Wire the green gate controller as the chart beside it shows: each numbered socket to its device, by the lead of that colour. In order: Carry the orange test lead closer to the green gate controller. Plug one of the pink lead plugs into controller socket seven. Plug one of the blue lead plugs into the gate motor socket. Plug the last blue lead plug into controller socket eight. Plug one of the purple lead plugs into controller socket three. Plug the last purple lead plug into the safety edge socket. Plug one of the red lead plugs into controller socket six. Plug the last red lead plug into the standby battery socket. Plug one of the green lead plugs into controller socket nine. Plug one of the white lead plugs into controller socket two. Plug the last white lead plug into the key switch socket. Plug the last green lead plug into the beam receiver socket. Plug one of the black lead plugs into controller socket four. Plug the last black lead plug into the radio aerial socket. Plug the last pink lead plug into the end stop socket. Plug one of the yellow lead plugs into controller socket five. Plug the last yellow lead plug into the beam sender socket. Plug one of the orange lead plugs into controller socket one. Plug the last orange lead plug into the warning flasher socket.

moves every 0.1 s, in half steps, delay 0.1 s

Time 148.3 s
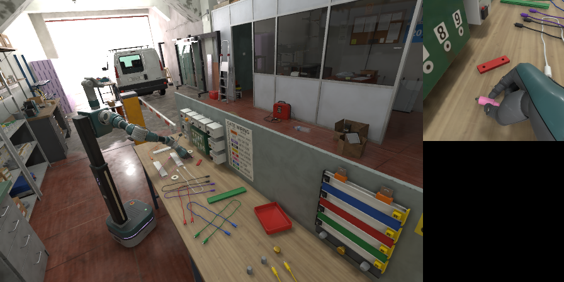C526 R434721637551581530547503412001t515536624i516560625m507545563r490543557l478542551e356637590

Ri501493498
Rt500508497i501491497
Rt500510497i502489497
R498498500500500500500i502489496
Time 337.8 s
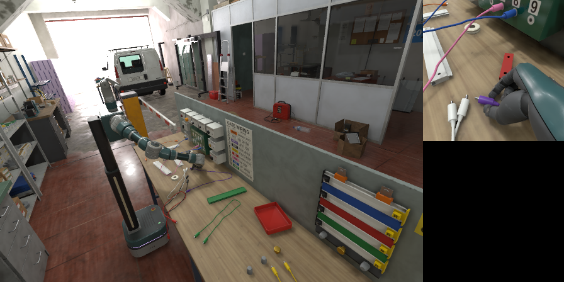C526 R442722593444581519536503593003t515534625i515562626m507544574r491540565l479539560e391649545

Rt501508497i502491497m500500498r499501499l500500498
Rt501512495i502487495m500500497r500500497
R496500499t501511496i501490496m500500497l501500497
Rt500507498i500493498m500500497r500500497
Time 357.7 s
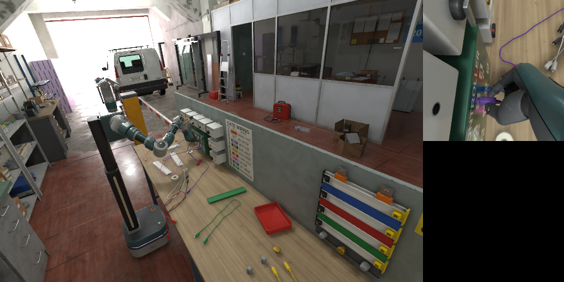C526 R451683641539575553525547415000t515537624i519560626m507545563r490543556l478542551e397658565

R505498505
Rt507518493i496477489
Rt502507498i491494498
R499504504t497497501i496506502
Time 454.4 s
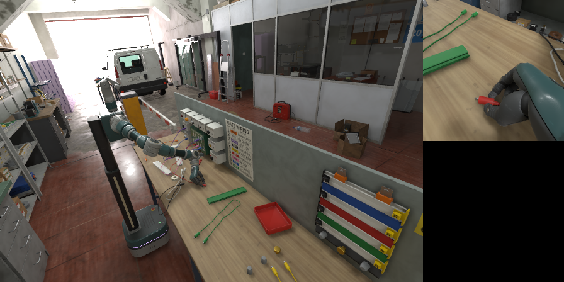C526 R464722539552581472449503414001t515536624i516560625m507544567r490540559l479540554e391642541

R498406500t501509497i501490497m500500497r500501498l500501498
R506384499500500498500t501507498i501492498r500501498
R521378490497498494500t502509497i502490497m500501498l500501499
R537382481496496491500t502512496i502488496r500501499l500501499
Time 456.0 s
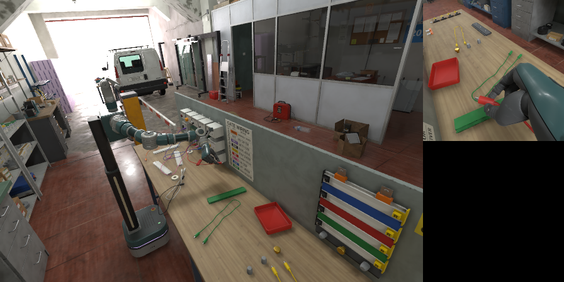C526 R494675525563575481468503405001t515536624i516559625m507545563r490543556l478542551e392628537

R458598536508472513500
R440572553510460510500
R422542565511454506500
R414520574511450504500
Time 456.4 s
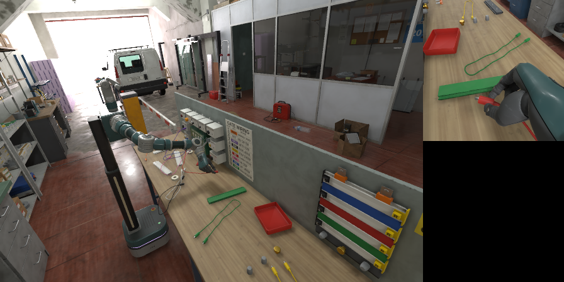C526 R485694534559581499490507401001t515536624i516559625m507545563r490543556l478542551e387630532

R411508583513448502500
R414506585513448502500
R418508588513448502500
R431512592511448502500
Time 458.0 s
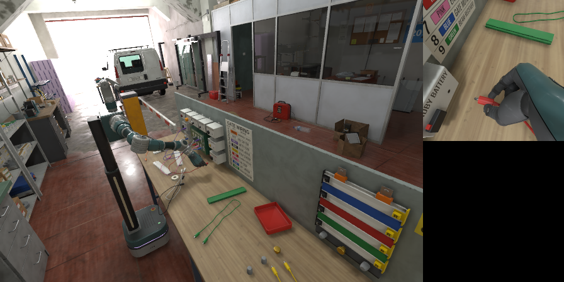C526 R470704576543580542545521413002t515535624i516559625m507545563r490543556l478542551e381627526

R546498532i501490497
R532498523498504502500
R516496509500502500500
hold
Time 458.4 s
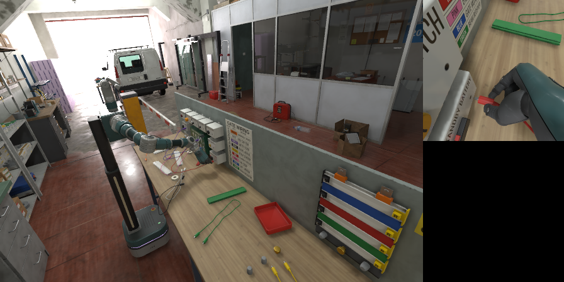C526 R480704582542582538540520411002t515535624i516560625m507545563r490543556l478542551e389632534

hold
hold
hold
R499500506500498498500
R501498508500496498500t501509497i502491497
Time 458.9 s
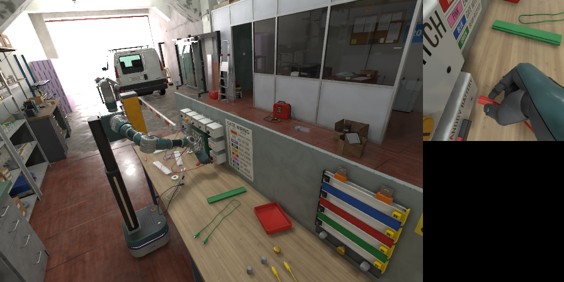C526 R480703581543582538540520411002t515535624i516560625m507545563r490543556l478542551e389633535

R501498506500496500500
Rt500508498i501492498
R500498502r500500501
R503498504t501508498i501493498m500500501l500500501
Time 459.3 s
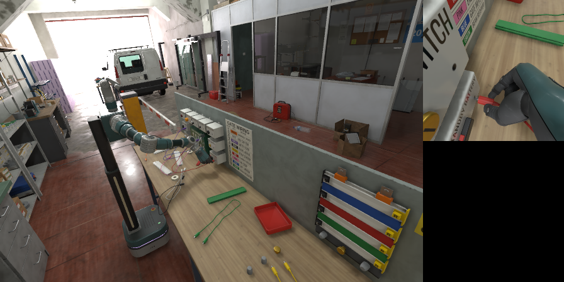C526 R480704583542582539542520412002t515535624i516560625m507545563r490543556l478542551e389633535

Rt501507498r500499501
hold
R501498504t502509497i501491497
Rt502510497i501490497
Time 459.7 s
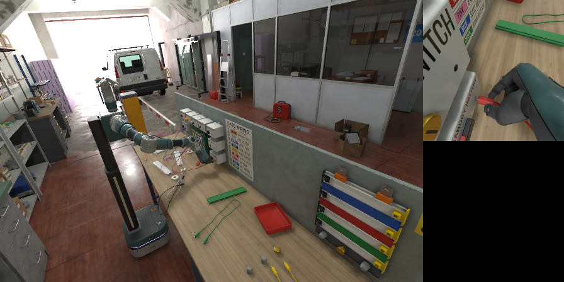C526 R481704583542582539542520412002t515535624i516560626m507545564r490543557l478542552e390633536

R501498504t502511496i501489496m500500499r500501499l501500499
Rt503513496i502487496
R501498504t503514496i502486495
hold
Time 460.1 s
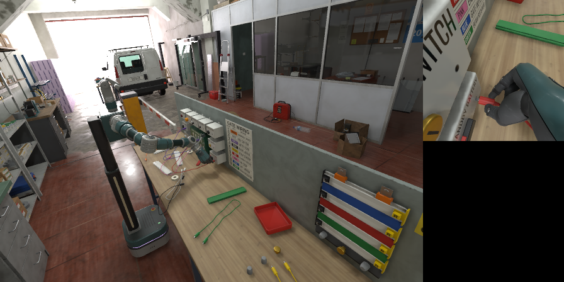C526 R481704583542582539542520412001t514535624i516559625m507545563r490543556l478542551e390633536

hold
R500498502508498499500t504514495
R502500502514498498500
R502500502516496499500
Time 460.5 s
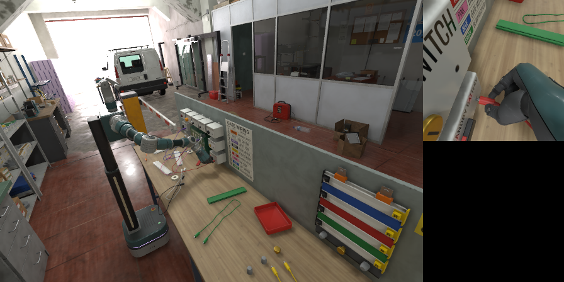C526 R481704583542581540543521412001t514536624i516559625m507545563r490543556l478542551e390633536

R502502502516496499500
hold
hold
R501496506502500500500
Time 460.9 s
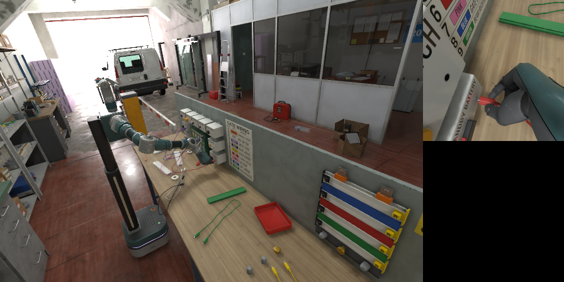C526 R482704582542577549544530415001t514536624i516559625m507545563r490543556l478542551e388633534

hold
hold
hold
R501498506496500491500t506515495i503485494
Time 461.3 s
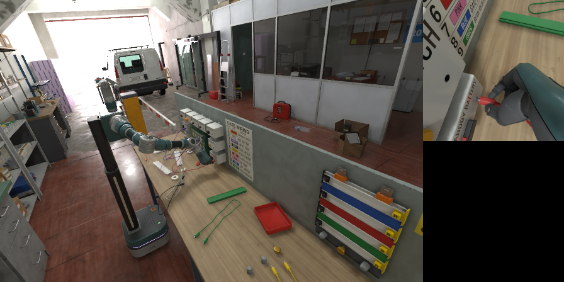C526 R482704582542577549544530415001t514536624i516560625m507545563r490543556l478542551e388633534

R499500508491502483500i503484494
R498502511489502482500
R500500510489500484500t505516495
R501498508494500489500
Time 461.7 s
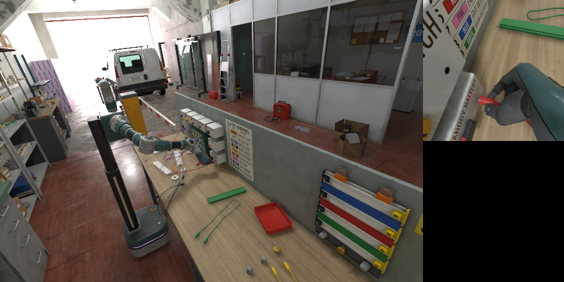C526 R482704583548575544545522414001t514536624i516559625m507545563r490543556l478542551e388634534

hold
R501498508
R501498508500500498500
hold
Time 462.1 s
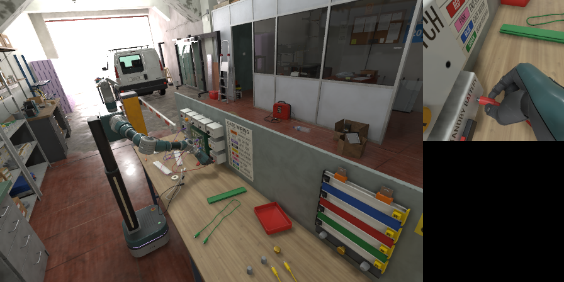C526 R482705583552574542546517413001t514536624i516559625m507545563r490543556l478542551e388634534

hold
R501496508497502505500t506518493i503482493
R502492510494504511500t506520492i503480492
R506490513493506516500
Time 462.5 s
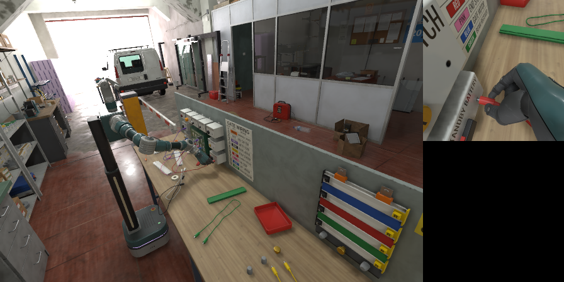C526 R482705583551576541545516412001t514536624i516559625m507545563r490543556l478542551e388635535

R508490513493506516500i504479492
R510494512t507520492
R510496512498500502500
Rt501512495i501487494
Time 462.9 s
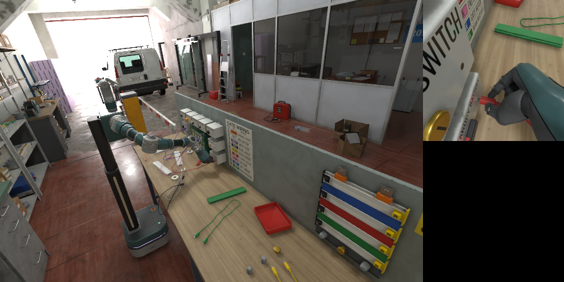C526 R483703584545582535540516410000t516542622i519554624m507545563r490543556l478542551e391635538

Rt499506498i499493497m500500501
R497502505500500500500t498494502i497503501m499499511r500497510l501497509
Rt499499500i498498499m500499510r500497508l501498507
Rm500500506r500499505
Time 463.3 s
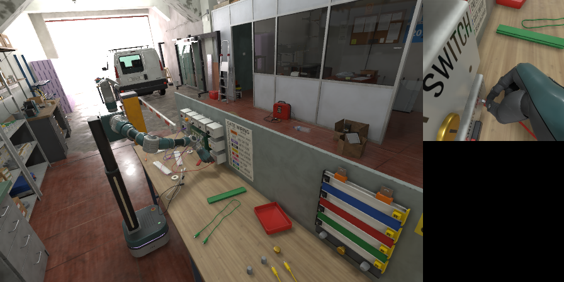C526 R484703584545582535540516410000t516542622i518554624m506544566r490542558l479541553e392635539

Ri500497499l500501500
Rt500497501i500502500r500500501
Rt500491502i499508501m500500501l500500501
Rt500488502i499511501m500500502r500500502
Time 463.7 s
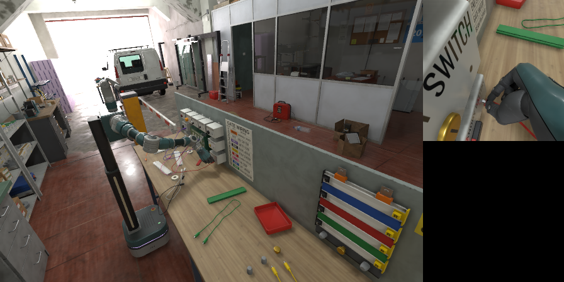C526 R484703584545582535540516410000t515541623i517555624m507544572r490541564l479540557e392635539

Ri499510501r500500502
Ri499505500l500500501
Ri499501500
hold
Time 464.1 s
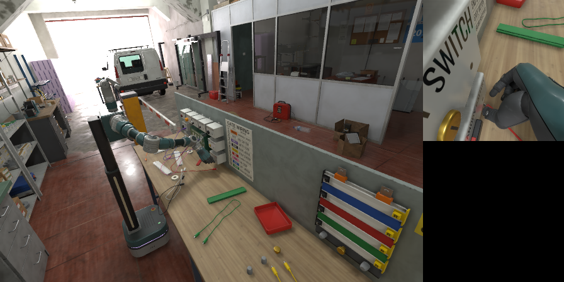C526 R484704585545582535540516410010t515529624i516566625m507544574r490540566l479540559e392635539

hold
hold
R491502497500496500500
R471512485505486503500
R457524475505480505500
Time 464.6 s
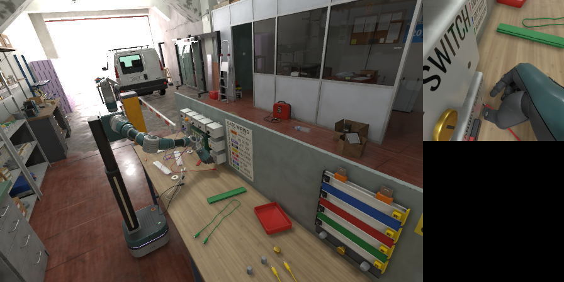C526 R483704584544582536542516411011t515529625i515565625m507544574r490540566l478540559e392635539

R466528482505486503500
R485526497
R497516505
hold
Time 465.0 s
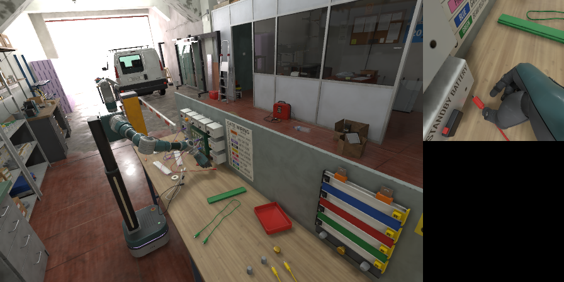C526 R477710581539582542549520415011t515529625i515565625m507544574r490540566l478540559e388634534

hold
R496496501
hold
Rt500498500i500501501
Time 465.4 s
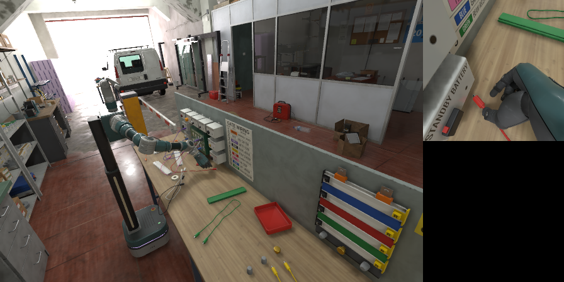C526 R477710582539582542549520415011t515529625i515565625m507544574r490540566l478540559e388634534

R501502504498504498500
R503508506493512495500i500501500
R504516511490518492500
R506520513488524490500
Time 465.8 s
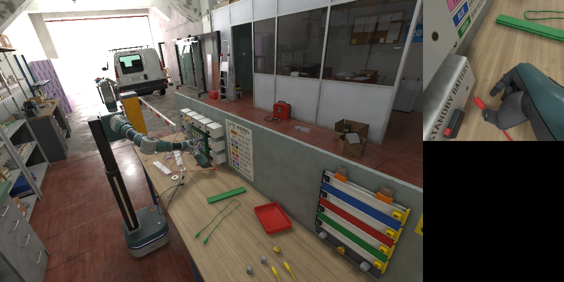C526 R478711582543582537544516412013t515527625i515566626m507544574r490540566l478540559e389636536

R509526515486526490500
R511528514486526488500
R508532513488520490500e524532553
R508536509493512495500
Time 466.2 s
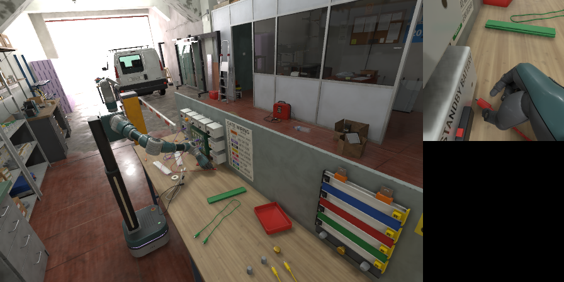C526 R481717585554581521529505404013t515527625i515566625m507544574r490540566l478540559e394643545

R505526503
R498512500500502498500
hold
hold
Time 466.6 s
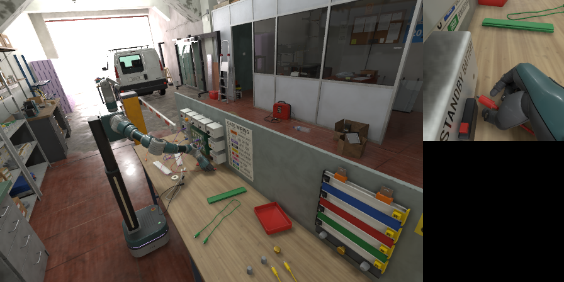C526 R482722585556581517525503403013t515527625i515566625m507544574r490540566l478540559e396646550

R498498502
R498500502
R498502500
hold
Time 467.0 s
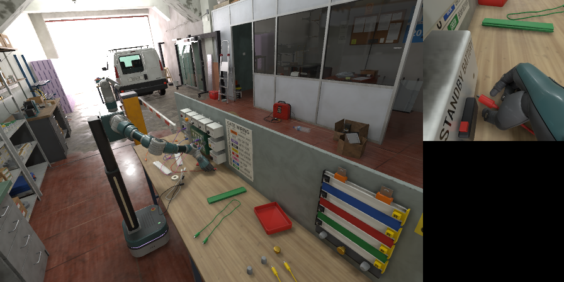C526 R482722585556581517525503403013t515527625i515566625m507544574r490540566l478540559e396647551

R496502501
R496502501
R496504501
hold
Rt500502500
Rt500506500i500496500
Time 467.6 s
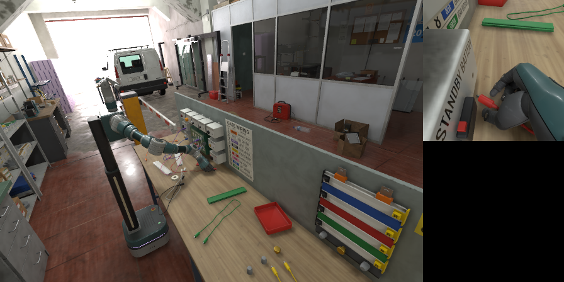C526 R482723585557581517525502403013t515527625i515566625m507544574r490540566l478540559e396647551

R498502502
Rt500505500
Rt500505500i500495500
R496502503t500505500
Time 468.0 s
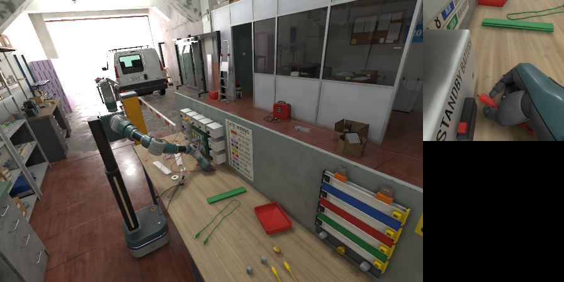C526 R483723585557581517525502403006t516533625i516563625m507544574r490540566l478540559e396647551

Rt499505500i500495500
R496502503t500503499i500496499
Rt500507497i501492497m500499498r500500498l501500499
R496502503t501511496i502488496m500500497r500500497l501500497
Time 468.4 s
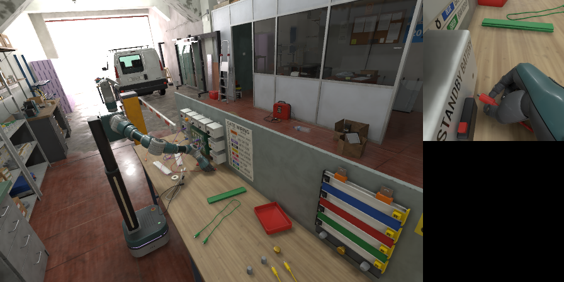C526 R483722585557581517525502403003t515535625i516562626m507544574r490540566l478540559e396647551

Rm500500497
Ri501489496m500500497r500500497l501500497
Rm500500497r500500497
Rm500500497l500500498
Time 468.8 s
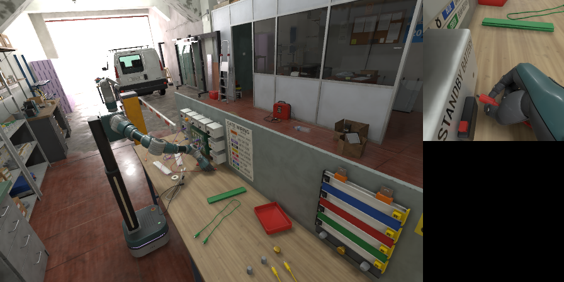C526 R483723585557581517525502403001t515536624i516561625m507544570r490540562l479540556e396647551

Ri502489497m500500497r500500497l500500498
R496500501t501511496m500500497l500500498
R485496495t502518494i503482494m500500497r500501497l500501498
R469492487t502520492i503480492m500500497l500501498
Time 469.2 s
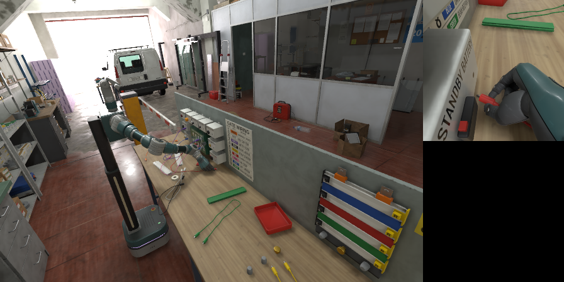C526 R482723585556581517525503403001t515536624i516561625m507544566r490540559l479540553e396647551

R453484478502498502500t502516494i502484494m500500497r500501498
R444474471502496502500t502509497i502490497m500501498r500501498l500501499
R450460470507490503500l500501499
R465450474513480504500r499501499
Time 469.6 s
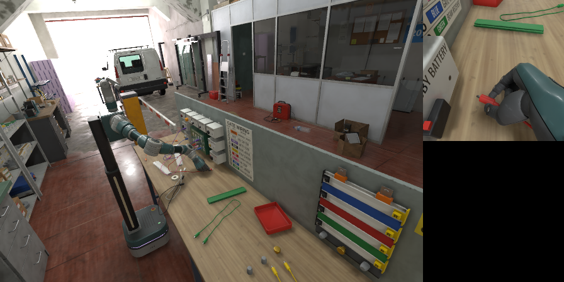C526 R473719580555581519527504404001t515536624i516561625m507545563r490542557l478541552e392643543

R482444477515474505500t501512496i501488496r499501499
R493444481516472507500
R498450488516476507500t501509497i501491497r500501499
R499460492513482504500
